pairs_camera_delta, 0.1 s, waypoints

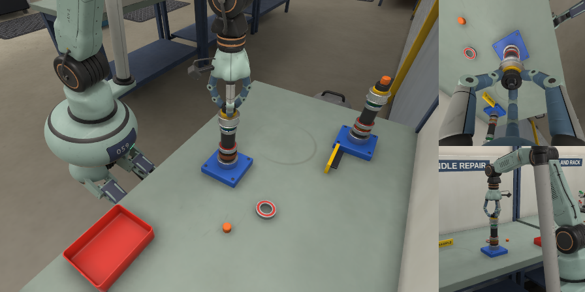R 26 -102 640, 1 72 69, 2 -69 72, 30, tips 0 -24 146, 20 13 146, -17 13 145. Base. Camera 597, 0 -73 -68

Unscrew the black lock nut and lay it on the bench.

position x=-2 y=+1 z=-1 rotation rx=-0.2 ry=-28.9 rz=-27.1 grip=-16 thumb thumb_x=+1 thumb_y=+12 thumb_z=-4 index index_x=-11 index_y=-14 index_z=-7 middle middle_x=+5 middle_y=-4 middle_z=-2 | base forward=+0 left=+0 turn_left=+0.0
